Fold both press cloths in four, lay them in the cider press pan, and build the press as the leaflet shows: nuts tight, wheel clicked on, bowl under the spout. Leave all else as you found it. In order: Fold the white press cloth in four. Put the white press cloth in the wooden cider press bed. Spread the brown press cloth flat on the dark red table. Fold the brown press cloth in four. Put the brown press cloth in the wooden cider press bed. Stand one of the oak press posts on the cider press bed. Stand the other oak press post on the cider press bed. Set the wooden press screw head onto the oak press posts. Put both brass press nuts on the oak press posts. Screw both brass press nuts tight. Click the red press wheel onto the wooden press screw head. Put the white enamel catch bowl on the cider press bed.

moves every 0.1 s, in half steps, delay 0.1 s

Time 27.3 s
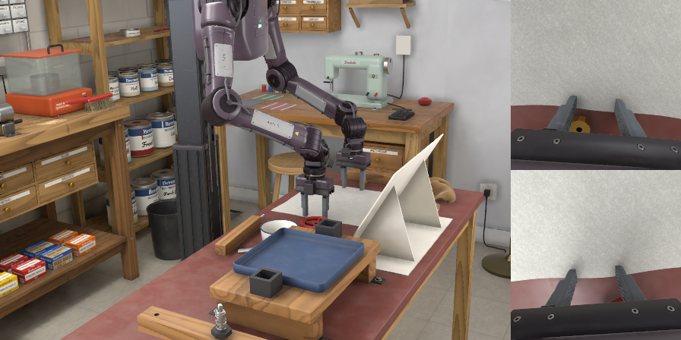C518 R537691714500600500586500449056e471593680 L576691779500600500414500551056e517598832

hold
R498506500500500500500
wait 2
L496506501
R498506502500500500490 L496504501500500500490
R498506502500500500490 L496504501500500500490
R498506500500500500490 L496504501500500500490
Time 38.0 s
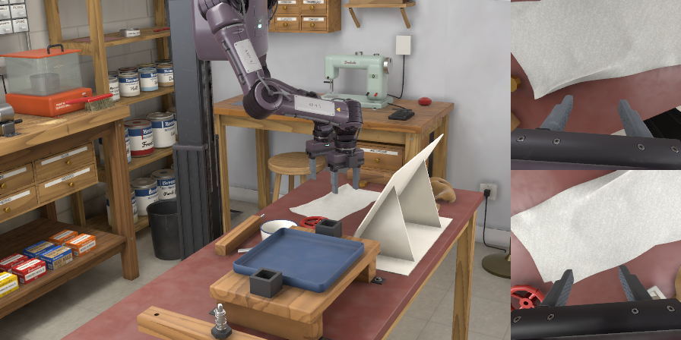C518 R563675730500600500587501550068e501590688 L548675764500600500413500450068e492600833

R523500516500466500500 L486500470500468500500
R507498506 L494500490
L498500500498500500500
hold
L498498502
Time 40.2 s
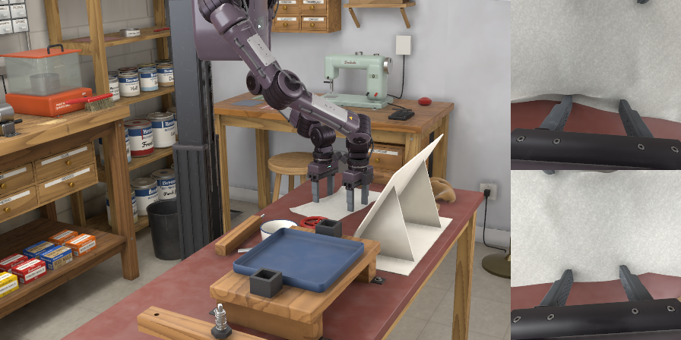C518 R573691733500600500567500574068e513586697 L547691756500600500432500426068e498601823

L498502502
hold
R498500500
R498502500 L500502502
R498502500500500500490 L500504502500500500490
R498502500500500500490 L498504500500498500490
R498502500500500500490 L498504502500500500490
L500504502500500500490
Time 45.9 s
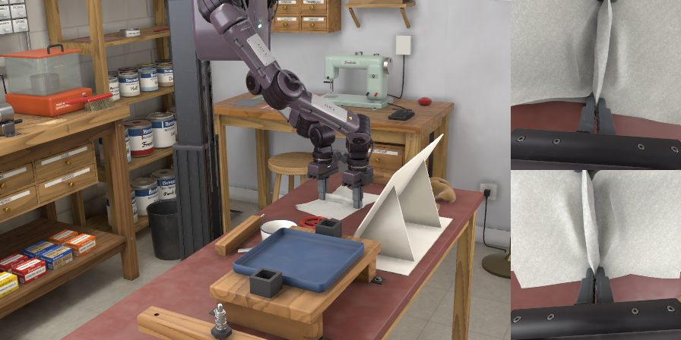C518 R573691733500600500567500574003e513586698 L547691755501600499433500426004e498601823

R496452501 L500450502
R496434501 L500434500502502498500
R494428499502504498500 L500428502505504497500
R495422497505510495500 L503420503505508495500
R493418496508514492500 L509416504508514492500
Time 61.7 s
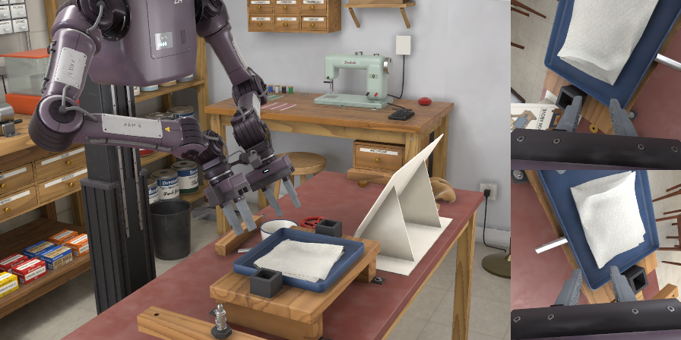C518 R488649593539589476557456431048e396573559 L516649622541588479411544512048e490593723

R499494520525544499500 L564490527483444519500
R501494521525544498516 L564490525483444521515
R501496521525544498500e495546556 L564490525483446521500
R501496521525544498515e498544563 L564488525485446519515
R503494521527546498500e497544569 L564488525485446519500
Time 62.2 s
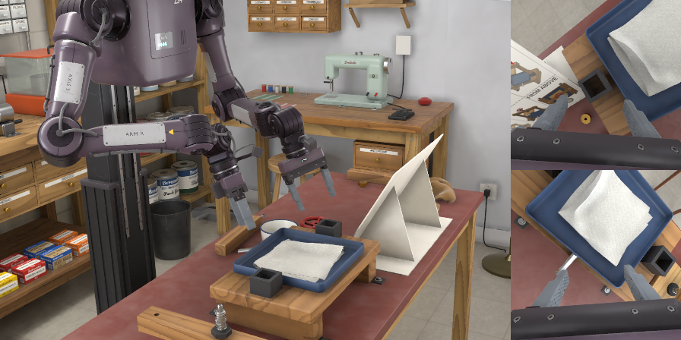C518 R489648598532593483521476405088e393586573 L534646628533593484412524458088e474599718

R503494521527546498515 L562488524483446519515
R503494521525544498500 L562490524483446519500
R501496521523540499500 L559488522485450519500
R499498512513524499500 L534492512491468512500
R499498504504508499500 L509496504
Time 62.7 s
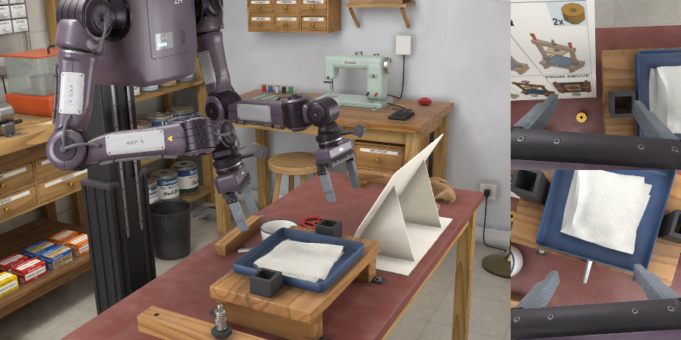C518 R489647603529596494480500402110e392596593 L551643634522596484441500419110e471599704

hold
hold
hold
hold
B500502501
B501508503
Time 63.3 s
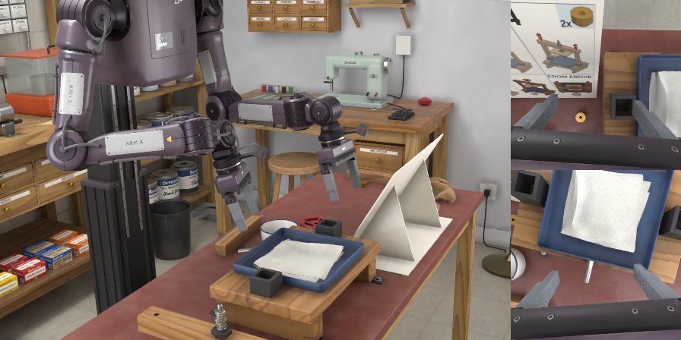C518 R489647603529595494479500402110e391597594 L551643634522596484443500418110e471599703

B502516506
R503498507 B503525509
B503533512
L503500507498500500500 B504540515
B505546517
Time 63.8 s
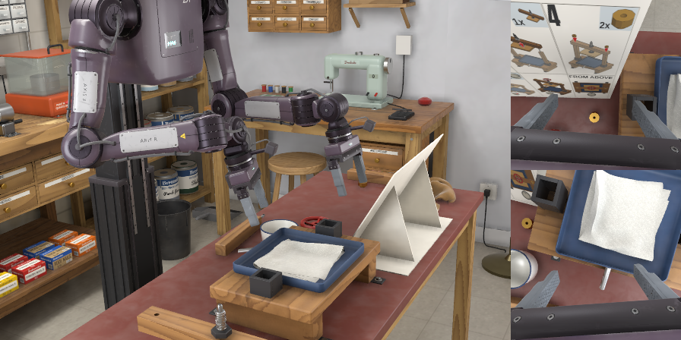C518 R496647611529595495481501402110e400597602 L557643643523596485444500417110e477599713

B505552519
B505557521
B505561523
B506563523
B506564524
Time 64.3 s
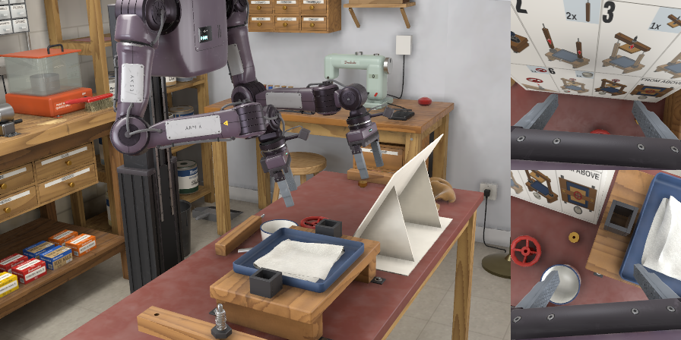C518 R519647645530595497489500401110e423597626 L577643682524596486451500413110e490599742

B506565524
B506564524
B506563523
B505560522
B505555521
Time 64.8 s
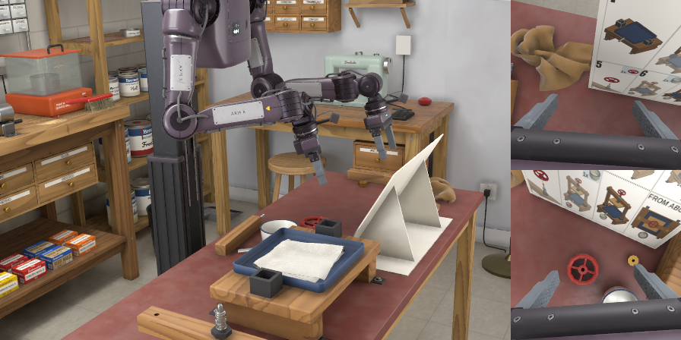C518 R542647685530595500499500400110e447597656 L596643727525596489460500409110e504599778

B505550519
B505545516
B504538514
B503530512
B502522509
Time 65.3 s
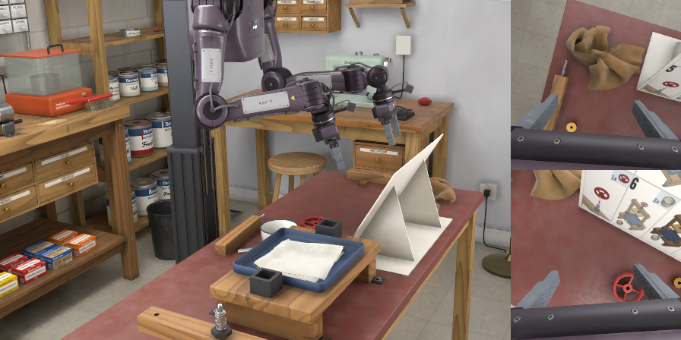C518 R556647716530596502505500400110e464597681 L608644762526596490466500406110e512599806

B501514505
B501506502
hold
hold
hold
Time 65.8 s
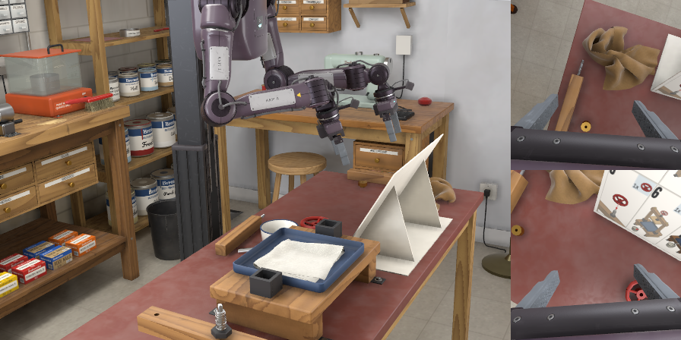C518 R559647724530595502507500400110e468596687 L610643771526596491468500405110e514599814

hold
hold
L498532491500496500482
L499568475500494498463
L501580469498494498500
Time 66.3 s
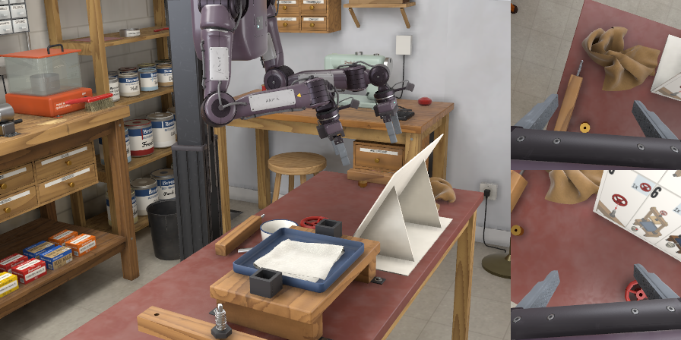C518 R559647724530595502507500400110e468597687 L610646770526596491469500405110e514599813

L498578471498492498460
L498576473500492498460
L498576473500492498460
L500576473498492498466
L500570473498494498500
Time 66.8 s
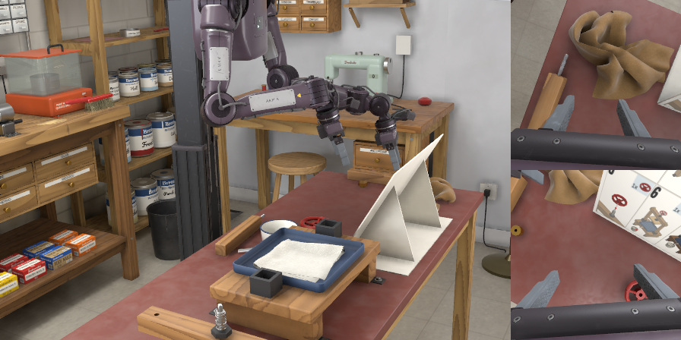C518 R559647723530595502507500400110e468597687 L610669761528596494476500403056e517597807

L497542485
hold
L498498502
hold
L500504502
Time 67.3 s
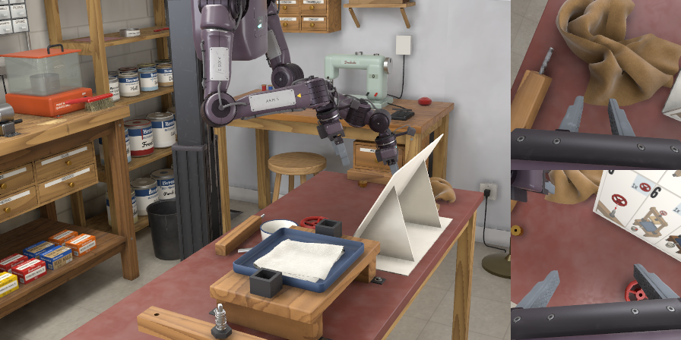C518 R559647723530595502507500400110e468597687 L610679757529595494479500402036e520595803

L500530502
L500556500e537484492
L500554500e540484497
L499536504e530486495
L497516503
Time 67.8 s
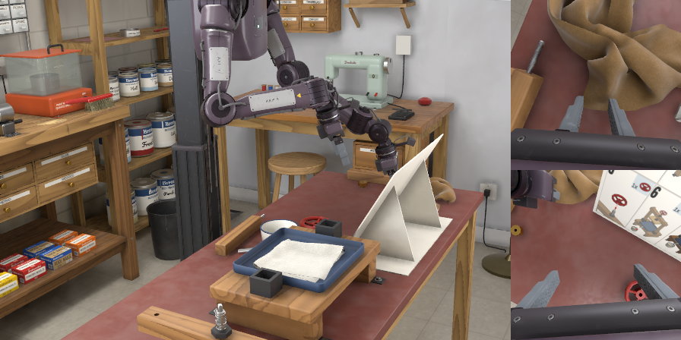C518 R560647723530595502507500400110e468597687 L611689757529595494479500402036e526593802

hold
hold
hold
L495502503500498502490
L495502503500498502490
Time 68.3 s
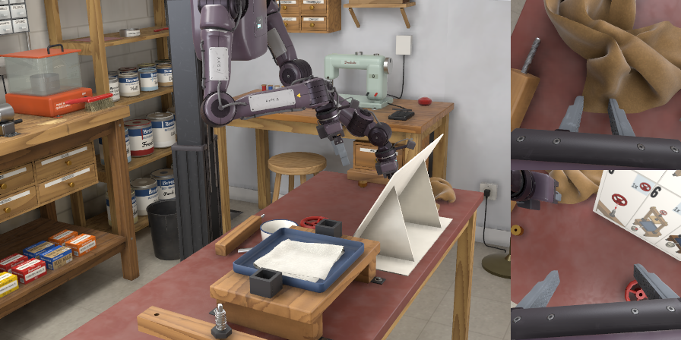C518 R559647723530595502507500400110e468597687 L611690757530595493479500402036e528592801

L495502503500500500490
hold
L495502503500500500490
L497502503502500500490
L497502503502500502490
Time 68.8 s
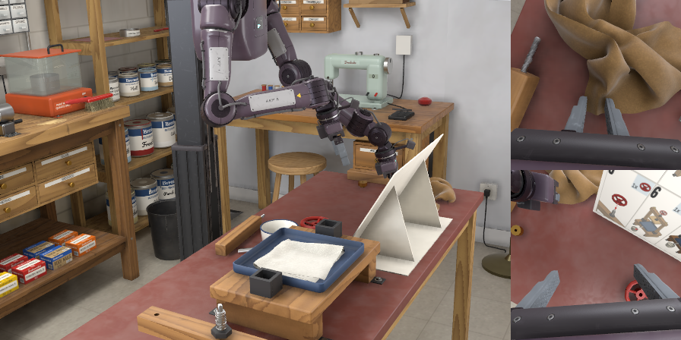C518 R559647723530595502507500400110e468597687 L611690757530595493479499402026e527592801

L497502503500500502490
L497502505500500500490
L497502505500500500492
L497502505500500500492
L497502505500500500492
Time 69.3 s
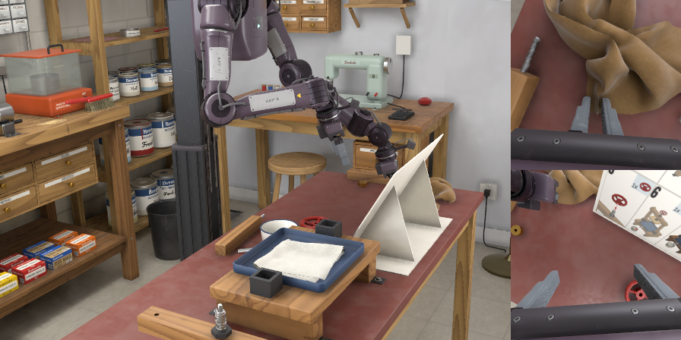C518 R559647723530595502507500400110e468597687 L611690757529595493479499402015e528592801

hold
L497502503502500500495
hold
hold
hold
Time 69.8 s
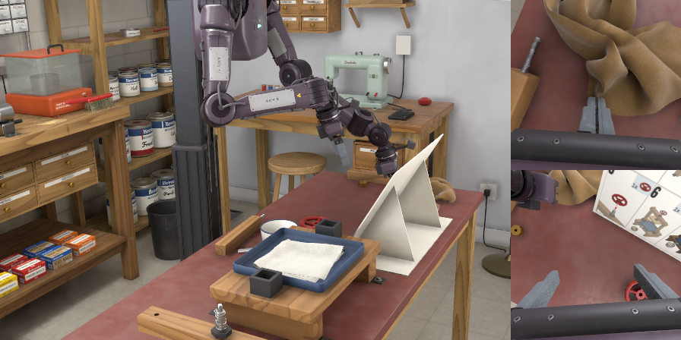C518 R559647723530595502507500400110e468597687 L611690757529595494479500402002e528592801

hold
R489502502500506500500 L484486509
R479504501500510500500 L466472513
R481500502 L445474516500500502500
R491498502500502500500 L428484520499500504500
L420494525501500504500
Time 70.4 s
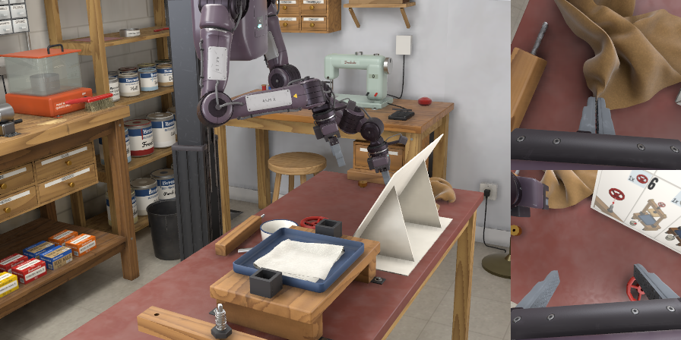C518 R557648723530595501503500400110e465596685 L602686760528596494479500402002e518597806

L419500523503500505500
L417502522503500507500
R500498502 L417500522501500506500
L417498524501500506500
L417500524501500506500
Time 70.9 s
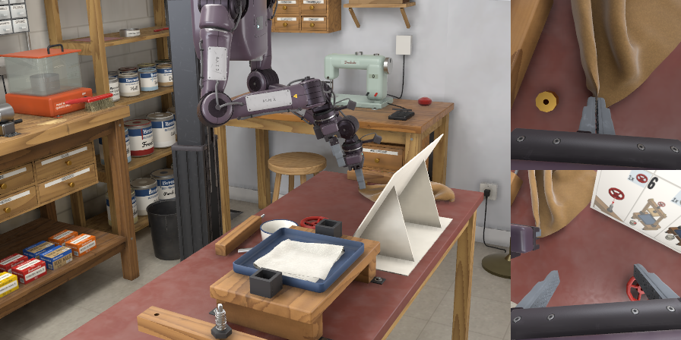C518 R557648723529596501503500400110e466596686 L579686766523597495479500402002e499601816

L417500524501500504500
L417500524503500505500
L419500523503500507500
L419500523501500506500
L417500522501500506500
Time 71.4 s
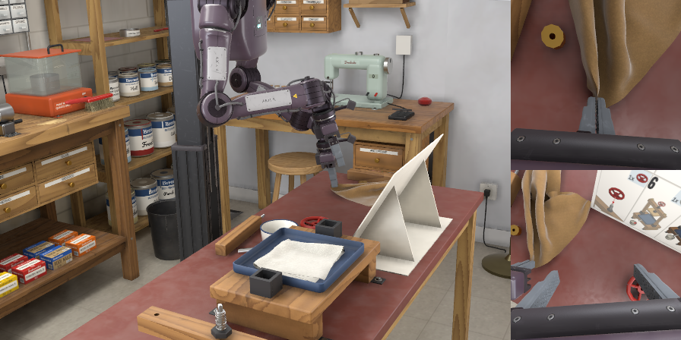C518 R557648723529596501503500400110e466596686 L557686772518598496479500402002e483599826

L423500521501500504500
L454500514502500502500
L485500505
hold
hold
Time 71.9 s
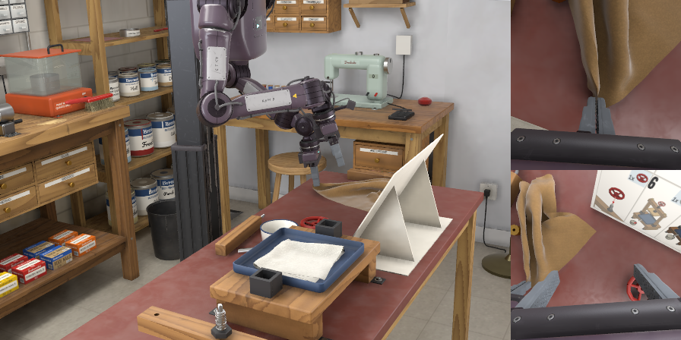C518 R557648724529596501503500400110e466596686 L544686776515599497479500402002e474596832

hold
hold
hold
R498500500
hold
hold
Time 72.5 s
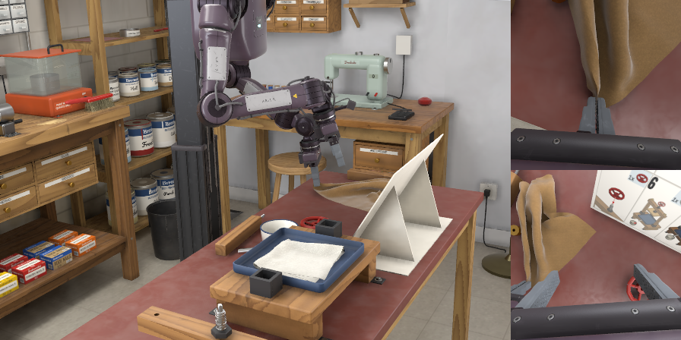C518 R557648723529596501503500400110e466596686 L544686776515599497479500402002e474596832

hold
R517528506496480507482
R536560512493458515463
R546570515492450519500
R544568514492450519460
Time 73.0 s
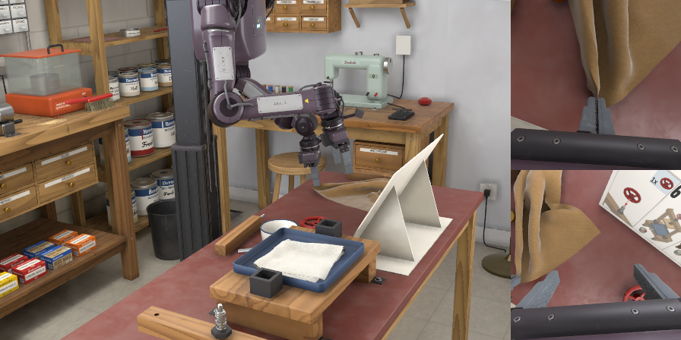C518 R562657725522598503523498403110e474597687 L544686776515599497479500402002e474596832

R542566516492450517500
R540566515492452517460
R540568513492452517460
R539562511492454517465
R524536503495472511500
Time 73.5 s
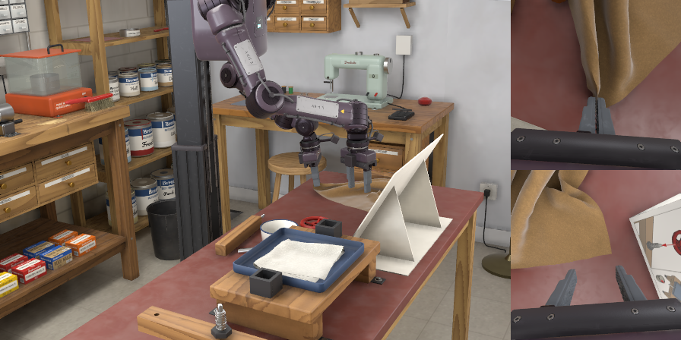C518 R574676729503600501566499425050e501592692 L544686776515599497479500402002e474596832

hold
hold
R494498499
hold
hold
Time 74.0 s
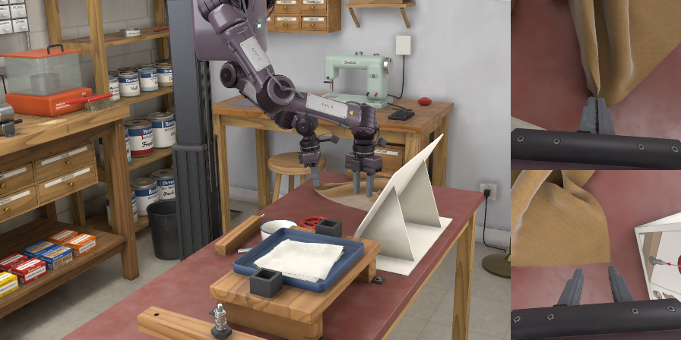C518 R576679729500600500572500430036e508589695 L544686776515599497479500402002e474596832

hold
R500498500
hold
hold
R500522500
R500546498
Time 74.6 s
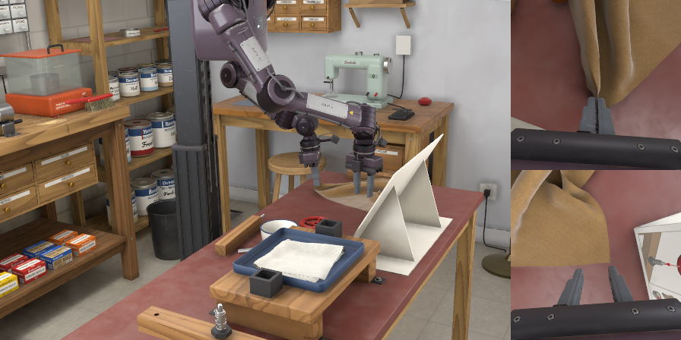C518 R577679729500600500571500430036e508589695 L544686776515599497479500402002e474596832

R498548498
R498538498
R498528500
R500520502
R498510500
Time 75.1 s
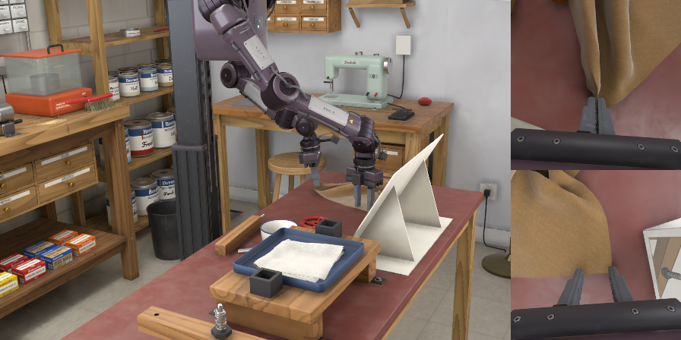C518 R577690728499600500571500430036e512588699 L544686776515599497479500402002e474596832

hold
R496504499
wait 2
R496504499500500500490
R496504499500500500490
R496504499500500500490
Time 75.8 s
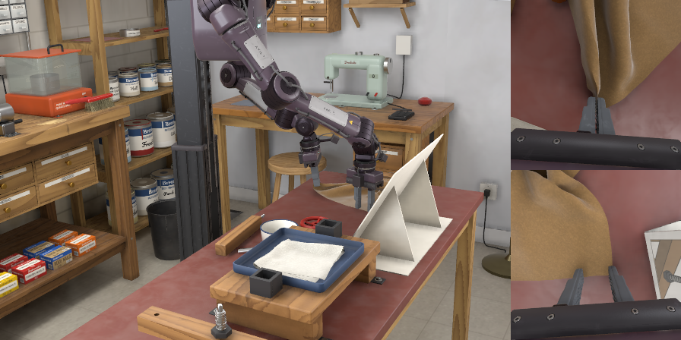C518 R577691728500600500572500430036e512587700 L544686776515599497479500402002e474596832

R496504499500500500490
R494504499500500500490
R494504499500500500490
R496504499498502500490
R496504499498502500490
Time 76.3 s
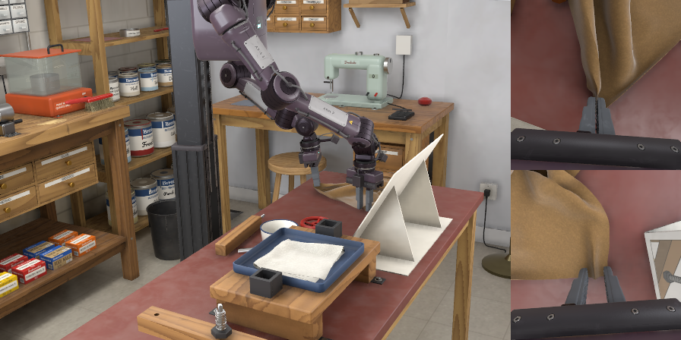C518 R577691728500600500572500430017e512587700 L544686776515599497479500402002e474596832

R494504499500500502492
R496504499500500502492
R496504499500500500492
R494504499500500500495
hold
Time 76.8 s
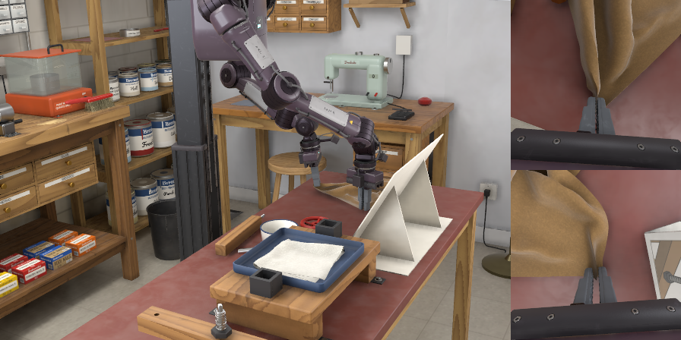C518 R577691729500600501572500430003e512587700 L544686776515599497479500402002e474596832

hold
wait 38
R495470485502516492500e472508459 L519468496499494496500
R495434470506532483500e439518425 L542436489500490490500
R494412462509540479500 L551420483501488488500
R492404461511544480500 L555416484499486485500
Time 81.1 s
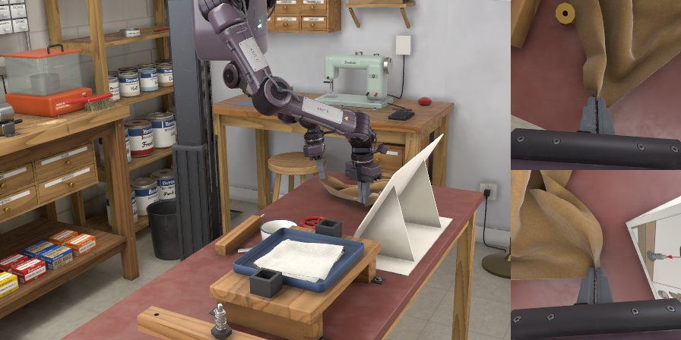C518 R577682725508600503560497420002e505589692 L550677774520598497484500401002e477597833

R494398462509544477500 L559414485499484485500
R494398462509544477500 L561412483499484485500
R496400462509546477500 L562412481499484485500
R496400462509546477500 L562414479499486485500
R493402466507544477500 L563414477498496483500
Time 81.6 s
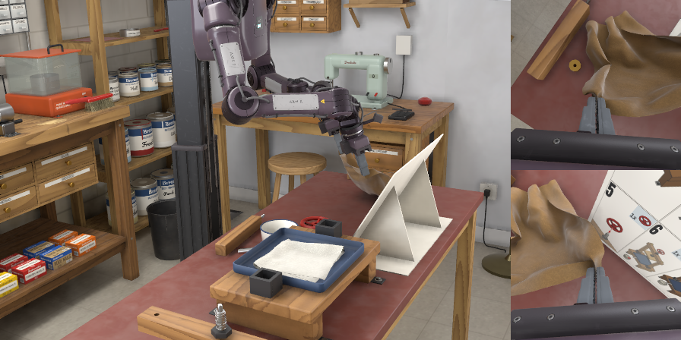C518 R576655714531595504520497402002e484592679 L567653769534594500499500400002e498599838

R493404468503542478500 L564414473496510483500
R491406467499542477500 L562412469494524480500
R490408471497542479500 L562412463494534480500
R490410473495540478500 L563414459495538478500
R489412475493540478500 L565414457495540478500
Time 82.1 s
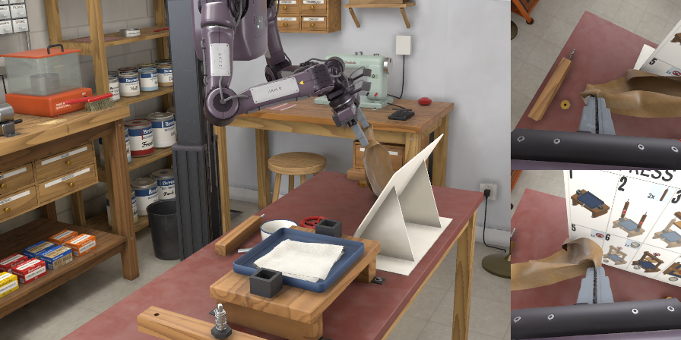C518 R574629706549586489480499402002e471592677 L585629760548587488480498402002e515597838

R490414473494540480500 L567414458495540478500
R489414475494540480500 L565414457495540478500
R491436484495530485500 L546438471496528483500
R495472493 L519474490498512491500
L502494500
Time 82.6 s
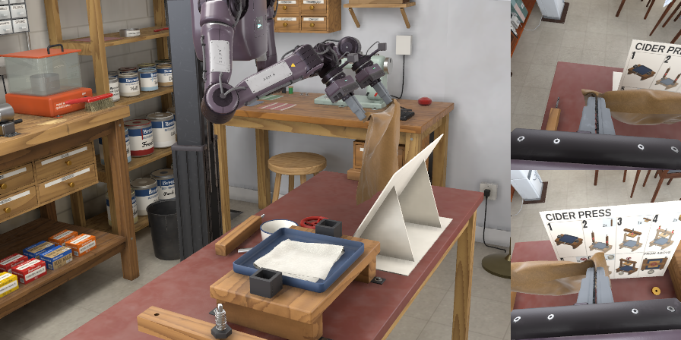C518 R572609699555577468450500414002e470588670 L601609750556577468450500413002e506600819

hold
hold
hold
hold
L498500502
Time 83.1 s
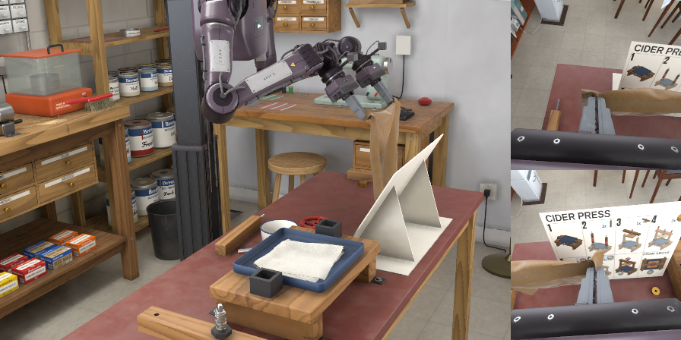C518 R572609699556577468450500413002e470588670 L601609750556576468450500414002e505600818

L498500502
hold
hold
hold
hold
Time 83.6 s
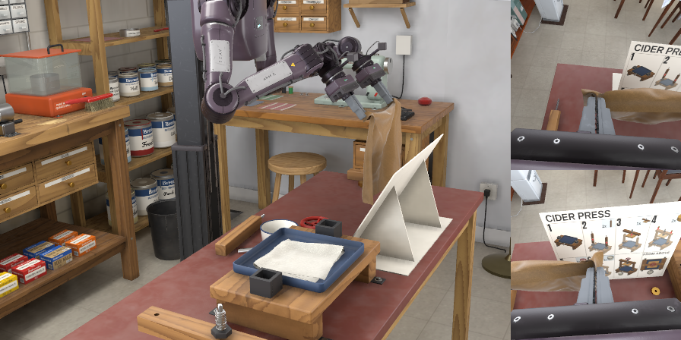C518 R572609699556577468450500413002e470588670 L601609750556576468450500413002e505600818

hold
hold
hold
hold
hold
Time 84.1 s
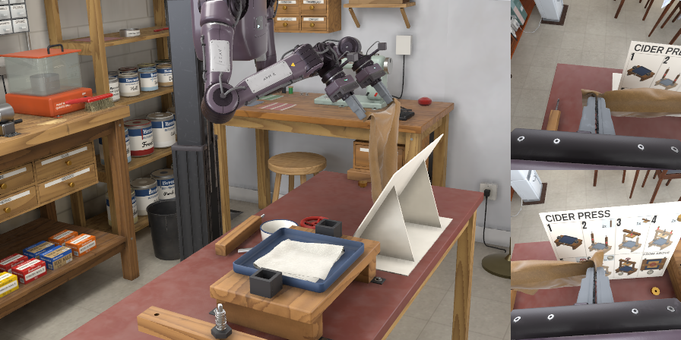C518 R572609699556577468450500413002e470588670 L601609750556576468450500413002e505600818

hold
hold
hold
hold
hold
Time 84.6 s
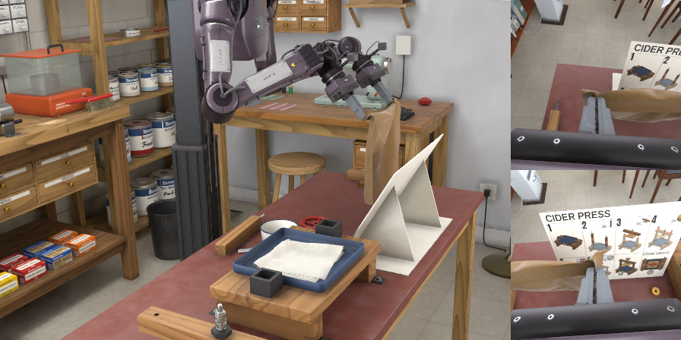C518 R572609699556577468450500413002e470588670 L601609750556576468450500413002e505600818

hold
hold
hold
hold
hold
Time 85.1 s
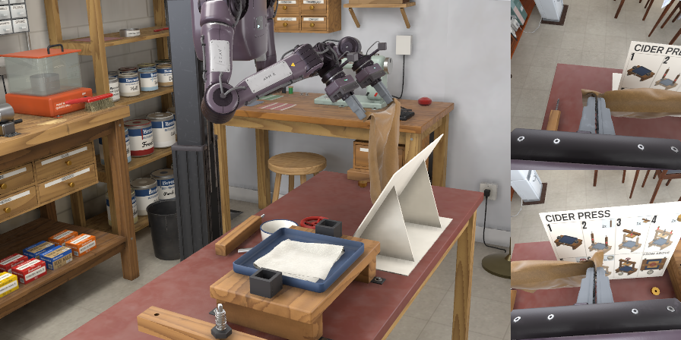C518 R572609699556577468450500413002e470588670 L601609750556576468450500413002e505600818

hold
hold
hold
hold
hold
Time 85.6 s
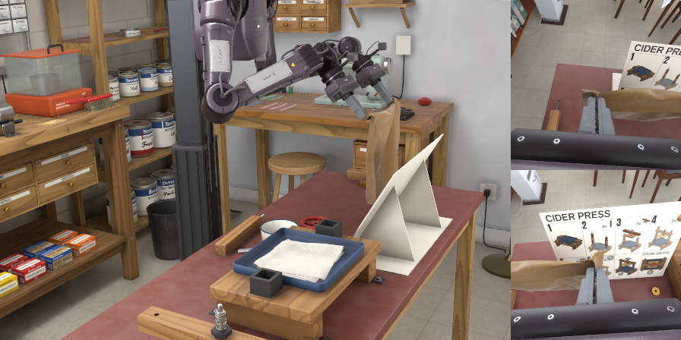C518 R572609699556577468450500413002e470588670 L601609750556576468450500413002e505600818

hold
hold
hold
hold
hold
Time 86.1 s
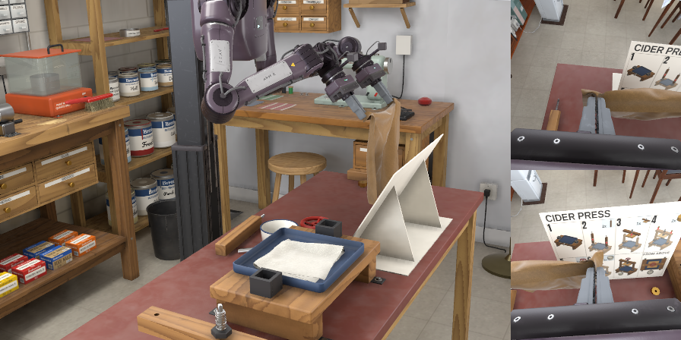C518 R572609699556577468450500413002e470588670 L601609750556576468450500413002e505600818

hold
hold
hold
R493534505503500503500 L495536505503500505500
R488570509506500510500 L488572509506500510500
R476580513506502512500 L478582514506500512500
